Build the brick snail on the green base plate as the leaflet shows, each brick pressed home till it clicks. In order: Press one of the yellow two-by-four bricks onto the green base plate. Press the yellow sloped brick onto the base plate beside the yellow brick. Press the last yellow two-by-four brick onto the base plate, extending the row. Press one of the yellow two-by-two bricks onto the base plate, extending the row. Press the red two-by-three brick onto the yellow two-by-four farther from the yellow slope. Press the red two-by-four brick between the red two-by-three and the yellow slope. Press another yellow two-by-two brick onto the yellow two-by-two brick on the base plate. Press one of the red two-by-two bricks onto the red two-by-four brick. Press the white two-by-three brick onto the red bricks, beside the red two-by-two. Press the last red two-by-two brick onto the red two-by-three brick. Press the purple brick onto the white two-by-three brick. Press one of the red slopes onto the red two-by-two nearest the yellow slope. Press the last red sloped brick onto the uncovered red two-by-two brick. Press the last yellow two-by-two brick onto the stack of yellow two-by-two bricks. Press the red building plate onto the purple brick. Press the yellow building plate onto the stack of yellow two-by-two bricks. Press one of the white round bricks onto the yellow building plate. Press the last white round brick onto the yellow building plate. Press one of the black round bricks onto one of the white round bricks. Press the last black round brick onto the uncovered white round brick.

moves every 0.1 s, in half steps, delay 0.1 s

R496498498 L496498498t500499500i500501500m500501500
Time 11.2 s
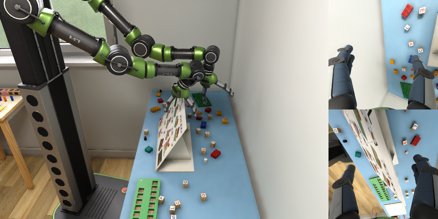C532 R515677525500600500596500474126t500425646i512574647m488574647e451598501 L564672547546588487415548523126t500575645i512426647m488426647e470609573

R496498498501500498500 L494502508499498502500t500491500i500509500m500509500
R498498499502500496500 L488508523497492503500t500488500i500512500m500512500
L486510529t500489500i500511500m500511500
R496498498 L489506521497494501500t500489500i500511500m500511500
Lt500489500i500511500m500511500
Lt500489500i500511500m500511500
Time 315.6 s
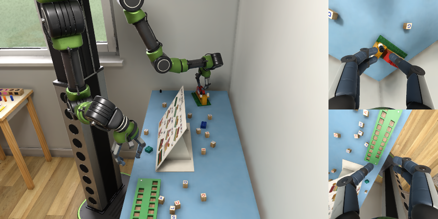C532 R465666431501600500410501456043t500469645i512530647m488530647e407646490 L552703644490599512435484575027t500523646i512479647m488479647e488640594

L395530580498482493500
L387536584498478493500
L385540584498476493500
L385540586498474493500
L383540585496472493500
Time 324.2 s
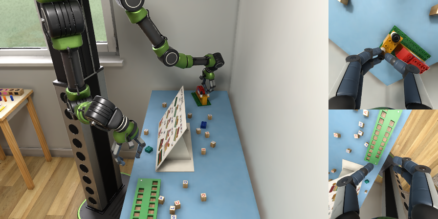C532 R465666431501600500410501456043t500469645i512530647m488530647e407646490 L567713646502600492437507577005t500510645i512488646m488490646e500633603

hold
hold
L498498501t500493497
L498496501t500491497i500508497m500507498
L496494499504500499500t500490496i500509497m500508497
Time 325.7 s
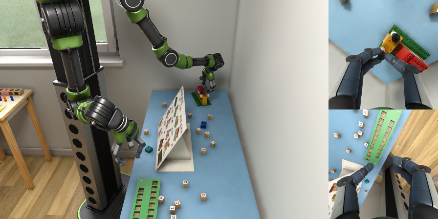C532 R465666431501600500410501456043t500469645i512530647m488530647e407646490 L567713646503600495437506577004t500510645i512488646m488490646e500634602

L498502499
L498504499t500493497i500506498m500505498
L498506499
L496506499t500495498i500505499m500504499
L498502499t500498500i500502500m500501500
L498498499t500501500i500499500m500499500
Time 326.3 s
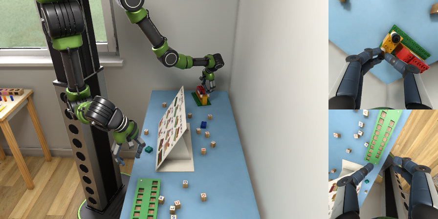C532 R465666431501600500410501456043t500469645i512530647m488530647e407646490 L567714646503600495437506577004t500510644i512487647m488490646e500634602

Lt500502500i500498500m500498500
L498496499t500504500i500497500m500496500
L498486499t500504500i500496500m500495500
L498472499501500502500t500507500i500494499m500493500
L499458496509500506500
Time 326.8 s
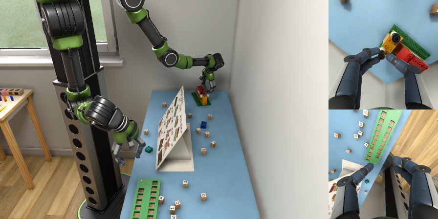C532 R465666431501600500410500456043t500469645i512530647m488530647e407646490 L567712646503600495437505577015t500516645i512483647m488485646e500634602

L503452490515500512500t500501501i500502500m500500501
L512458478524500519500
L523466469529500522500
L520480472525500517500t500499500i500502500
L513488483516500510500
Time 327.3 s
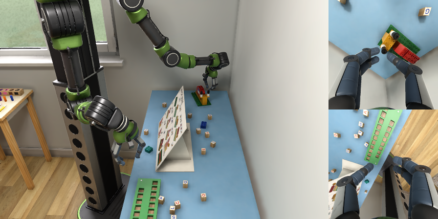C532 R465666431501600500410501456043t500469645i512530647m488530647e407646490 L569705643493599508437489577016t500517646i512484647m488484647e503633599

hold
L499496498
hold
hold
hold
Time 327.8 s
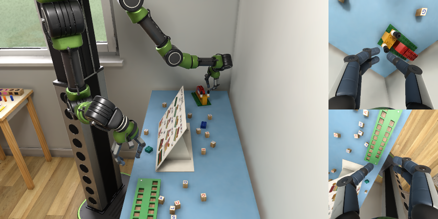C532 R465666431501600500410501456043t500469645i512530647m488530647e407646490 L570705642490599513437483576015t500516646i512484647m488484647e506631597

hold
L498508499
L498518499
L498522499
L498520499
L498516499
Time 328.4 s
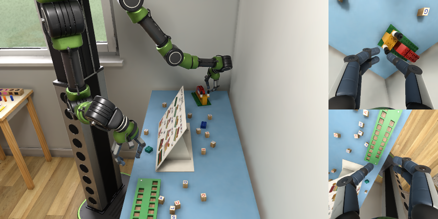C532 R465666431501600500410501456043t500469645i512530647m488530647e407646490 L570708642490599513437483576015t500516646i512484647m488484647e507631598

L496514499
L496512499
L496512499
L496510499
hold
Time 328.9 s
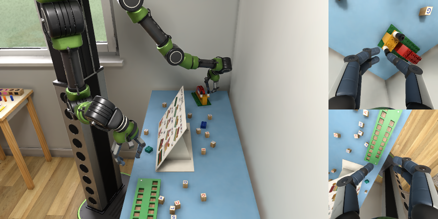C532 R465666431501600500410501456043t500469645i512530647m488530647e407646490 L570710642490599513437483576015t500517645i512484647m488484647e508630598

L497504497
L499498498
L499492498
L498486499
L498474499
L498464499t500499500
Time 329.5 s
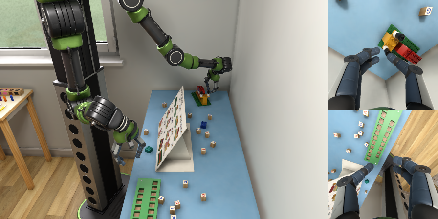C532 R465666431501600500410500456043t500469645i512530647m488530647e407646490 L570709642490599513437483576015t500517646i512484647m488484647e507631598

L496468499
L496480499
hold
hold
hold
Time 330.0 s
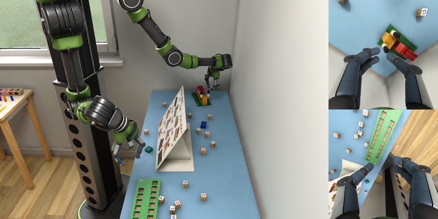C532 R465666431501600500410501456043t500469645i512530647m488530647e407646490 L570705642490599513437484576015t500516646i512484647m488484647e506631597

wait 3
L496496501
hold
hold
L498498499
hold
hold
L493482504
L486464515496500499500t500504500i500496500m500496500
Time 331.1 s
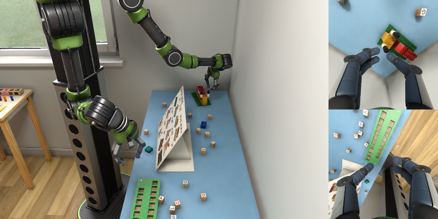C532 R465666431501600500410501456043t500469645i512530647m488530647e407646490 L570704642490599513437483576015t500516646i512484647m488484647e506632597

L469448541491500494500t500513500i500488500m500488500
L454438567486500490500i500488500
L439440583483500485500
L436444589483500485500
L443456576487500488500
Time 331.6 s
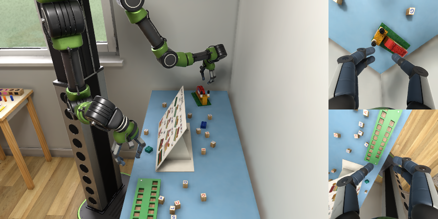C532 R465666431501600500410501456043t500469645i512530647m488530647e407646490 L563695652495600505437493577038t500529646i512473647m488473647e499635600

L458466559490500491500
L474480535
hold
hold
hold
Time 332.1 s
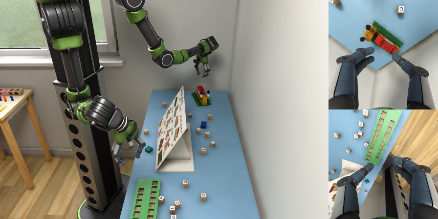C532 R465666431501600500410500456043t500469645i512530647m488530647e407646490 L557690662500600499436500577040t500529646i512472647m488473647e493636604

hold
hold
hold
hold
hold
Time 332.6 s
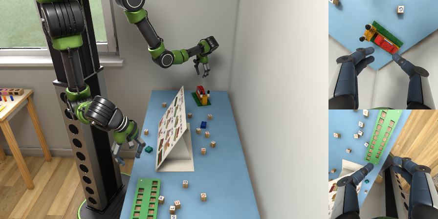C532 R465666431501600500410501456043t500469645i512530647m488530647e407646490 L556690662500600500436500577040t500529646i512472647m488473647e493636604

hold
hold
hold
hold
hold
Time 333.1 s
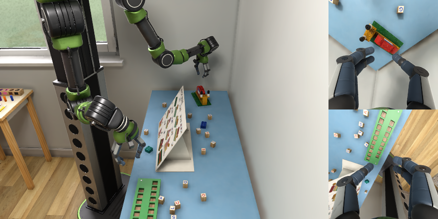C532 R465666431501600500410501456043t500469645i512530647m488530647e407646490 L556690662500600500436500577040t500529646i512472647m488473647e493636604

done
